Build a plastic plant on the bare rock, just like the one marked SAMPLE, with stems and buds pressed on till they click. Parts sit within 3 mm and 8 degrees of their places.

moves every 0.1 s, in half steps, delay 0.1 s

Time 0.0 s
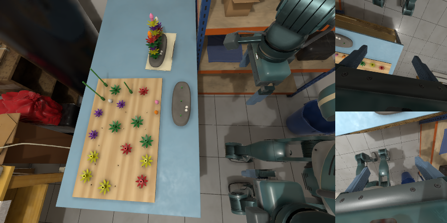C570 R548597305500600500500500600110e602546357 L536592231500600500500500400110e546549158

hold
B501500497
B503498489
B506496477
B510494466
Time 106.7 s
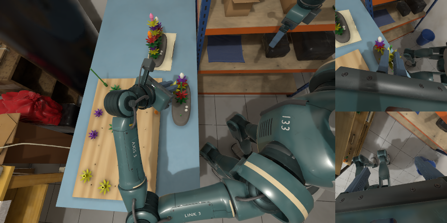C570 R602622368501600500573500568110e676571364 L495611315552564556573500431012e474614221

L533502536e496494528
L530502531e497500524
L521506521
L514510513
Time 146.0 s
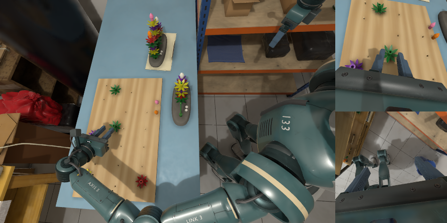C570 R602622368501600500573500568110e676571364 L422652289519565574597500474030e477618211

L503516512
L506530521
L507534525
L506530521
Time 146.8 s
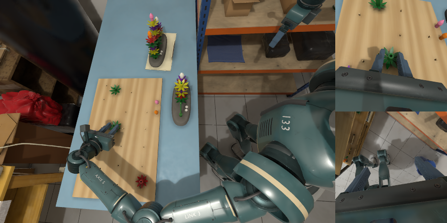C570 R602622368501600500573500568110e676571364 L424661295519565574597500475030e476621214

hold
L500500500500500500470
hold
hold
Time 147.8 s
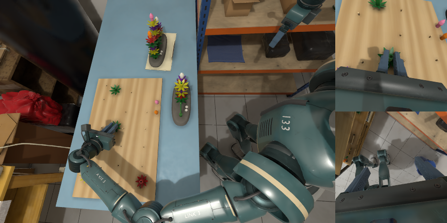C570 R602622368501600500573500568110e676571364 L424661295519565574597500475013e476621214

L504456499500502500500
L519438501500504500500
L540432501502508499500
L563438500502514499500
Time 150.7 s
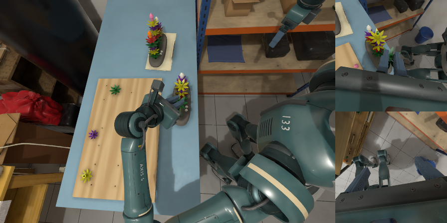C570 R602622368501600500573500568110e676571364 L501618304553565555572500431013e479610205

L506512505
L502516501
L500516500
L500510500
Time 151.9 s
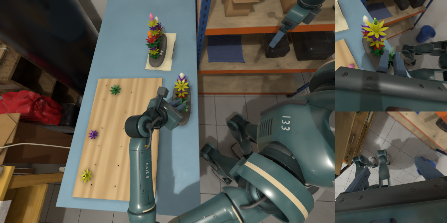C570 R602622368501600500573500568110e676571364 L502631306553564555572500431013e480613203

L500582500
L499574498
L499562498
L500544500
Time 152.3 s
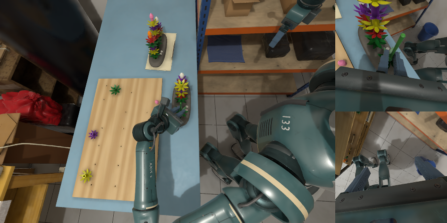C570 R602622368501600500573500568110e676571364 L502647305553564556572500431013e481616201

L500530500
L500516500
hold
hold
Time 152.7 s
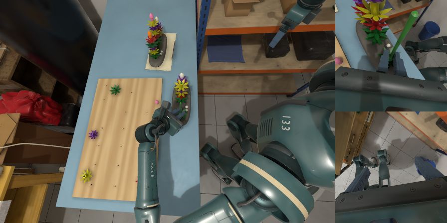C570 R602622368500600500573500568110e676571364 L502652306553564556572500431013e481618200

L500504500500500500517
hold
hold
hold
L499496498
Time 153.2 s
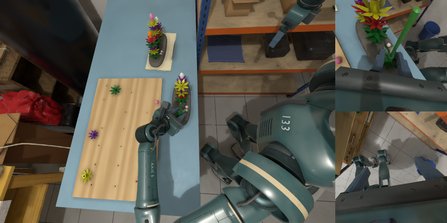C570 R602622368501600500573500568110e676571364 L502653305553564556572500431030e481618200

L488484487
L473472472
L456460457
L443454446499496498500
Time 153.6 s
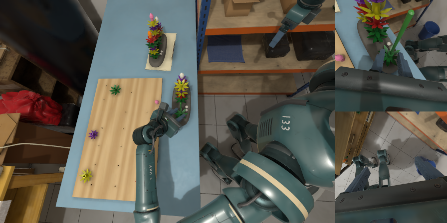C570 R602622368501600500573500568110e676571364 L499650303553564556572500431030e482616198

L428468440499488498500
L418486441500478500500
L414500442500472500500
L412506442500468500500
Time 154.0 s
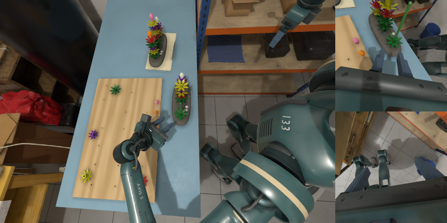C570 R602622368501600500573500568110e676571364 L485643291548564560578500438030e488613189

L410512443498468501500
L411512445498468501500
L409512445500466500500e520496477
L410510443500466500500e517500480
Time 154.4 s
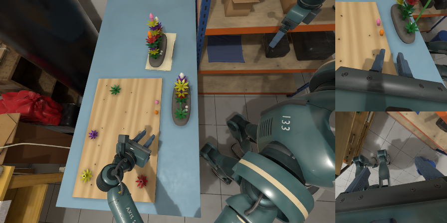C570 R602622368501600500573500568110e676571364 L466645279533564569590500457030e494610182

L410510443500468500500e514500485
L410510443501468502500e511498488
L411512445498468501500
L410510443498466501500
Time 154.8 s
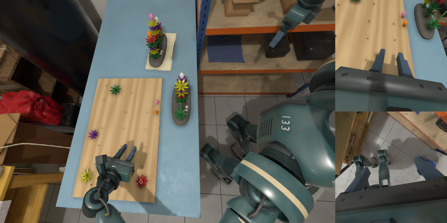C570 R602622368501600500573500568110e676571364 L448647267516564575598500480030e498610179

L411510445498466501500
L410510443500466500500
L410510443500468500500
L410510443499468502500
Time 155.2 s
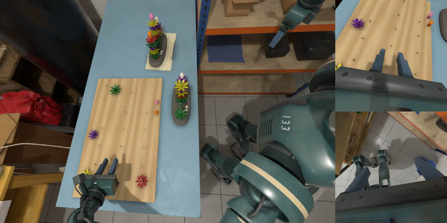C570 R602622368501600500573500568110e676571364 L429649254497564577600499504030e497610179

L410510443499466502500
L413510444500466500500
L418510449500470500500
L431508456498474501500
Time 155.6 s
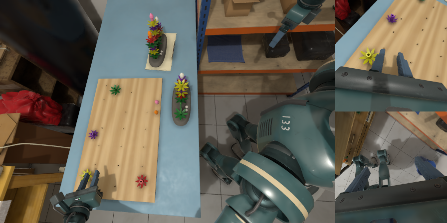C570 R602622368501600500573500568110e676571364 L410651242479564574596500527030e494611182

L456504471498484501500
L480502489501492502500
hold
L500500500
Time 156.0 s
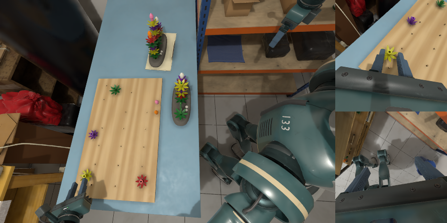C570 R602622368501600500573500568110e676571364 L400652236470564571592500539030e490612186

hold
hold
L495514510
L491530519
L490536524
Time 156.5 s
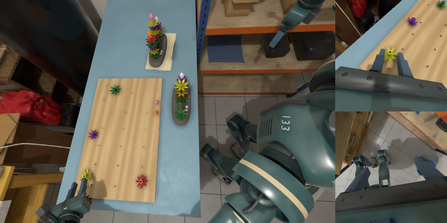C570 R602622368501600500573500568110e676571364 L400653236469564571592500540030e490613186

L493530519
L494524516
L496522514
L496512507
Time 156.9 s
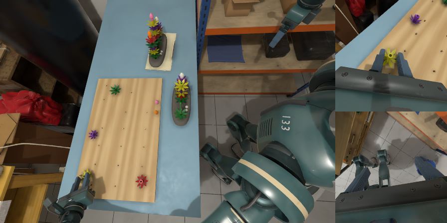C570 R602622368501600500573500568110e676571364 L398659241470564571592500539030e488614190

L499504502
hold
L500500500500500500470
hold
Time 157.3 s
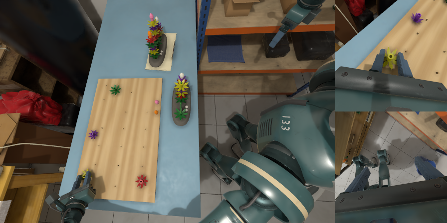C570 R602622368501600500573500568110e676571364 L397661242470564571592500539030e487615190

hold
hold
hold
hold
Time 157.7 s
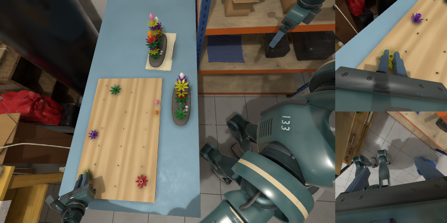C570 R602622368501600500573500568110e676571364 L397661242470564571592500539012e487615190

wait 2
L500476500
L505452503
L525436514500508500500
L548438528500518500500
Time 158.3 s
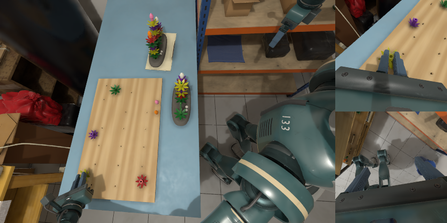C570 R602622368501600500573500568110e676571364 L398655242470564571592500539012e488614190

L568450539499524498500
L580460547499528498500
L585468550500530500500
L590468551502532499500
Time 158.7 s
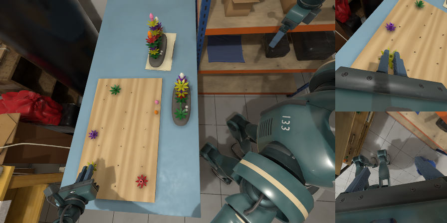C570 R602622368501600500573500568110e676571364 L413645251483565574597500522012e492611184

L590470553502532499500
L588470551499532498500
L588470551499532498500
L588470551502532499500e501504496
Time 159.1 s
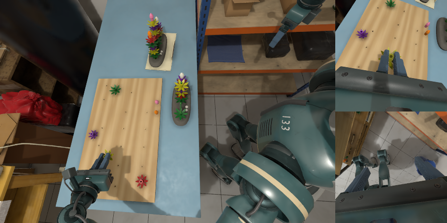C570 R602622368501600500573500568110e676571364 L431638261500565576600500500012e495610181

L588470551502532499500e498506499
L588470551500532500500e493506506
L587470550499532498500
L590470551499532498500
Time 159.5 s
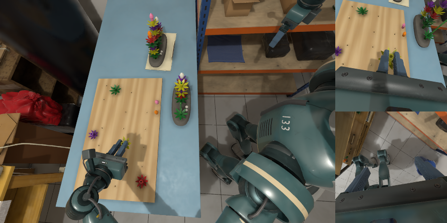C570 R602622368501600500573500568110e676571364 L450632272517565574597501477012e495610181

L588470551502530499500
L587470549502530499500
L587470549500532500500
L587470549500532500500
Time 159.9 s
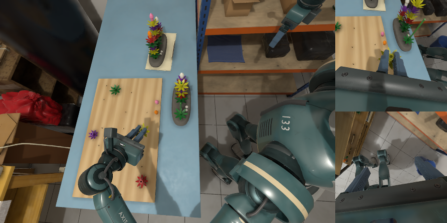C570 R602622368501600500573500568110e676571364 L469626283533564569590500456012e492611185

L587470549500530500500
L587470549499530498500
L577472544501528498500
L565478537502524499500e476496545
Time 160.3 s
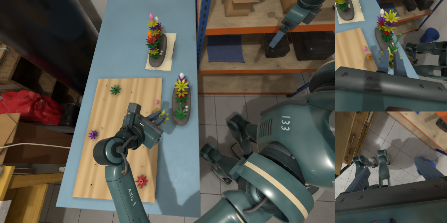C570 R602622368501600500573500568110e676571364 L487620293548565559578500437012e485612193

L540486522502514499500e487494527
L517494510e497494511
hold
L498500501500500500500
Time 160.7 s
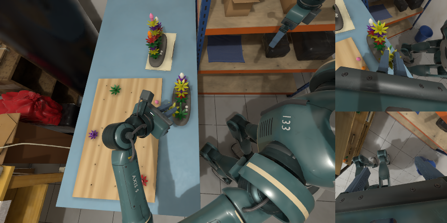C570 R602622368501600500573500568110e676571364 L494617297553564556572500431012e482611200

hold
L500500500
L502500501
L515500514
